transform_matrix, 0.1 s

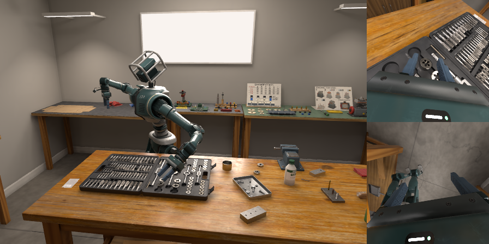R 301 -368 240, 0 1 -100, 0 -100 -1, 110. L 243 702 73, 81 4 -58, 6 -100 1, 48. Base. Camera 708 1869 756, -43 -85 -29, -89 45 -1
right matrix: 1.000 0.000 0.000 0.301 0.000 -1.000 0.007 -0.368 0.000 -0.007 -1.000 0.240; gripper: 0.110
left matrix: 0.583 0.057 0.811 0.243 0.043 -0.998 0.039 0.702 0.811 0.012 -0.584 0.073; gripper: 0.048
base: 0.000 0.000 0.000

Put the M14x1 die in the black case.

right matrix: 1.000 0.000 0.000 0.301 0.000 -1.000 0.007 -0.368 0.000 -0.007 -1.000 0.241
left matrix: 0.603 0.213 0.769 0.243 0.142 -0.977 0.159 0.700 0.785 0.014 -0.620 0.074
